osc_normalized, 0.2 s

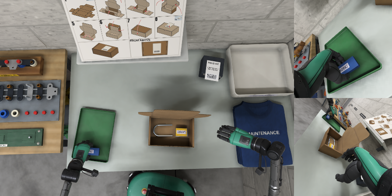R 562 -167 167, 16 20 -97, 9 97 21, 60, tips 15 9 124, 21 84 125, 4 85 125, -13 85 122, -28 87 109. L 341 497 25, -1 0 -100, -99 -10 1, 35, tips 16 -18 124, 21 -68 125, 4 -67 125, -13 -66 122, -28 -64 109. Base. Camera 458 203 1211, 20 5 -98, 22 -98 0

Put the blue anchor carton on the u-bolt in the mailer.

[0.000, 0.000, 0.000, 0.000, 0.000, 0.000, -0.26, 0.000, 0.000, 0.000, 0.000, 0.000, 0.000, 0.000, 0.000, 0.000, 0.000, 0.000, 0.000, 0.000, 0.000, 0.000, 0.015, -0.027, 0.135, 0.000, 0.000, 0.000, 0.58, 0.000, 0.000, 0.000, 0.000, 0.000, 0.000, 0.000, 0.000, 0.000, 0.000, 0.000, 0.000, 0.000, 0.000, 0.000, 0.000, 0.000, 0.000]
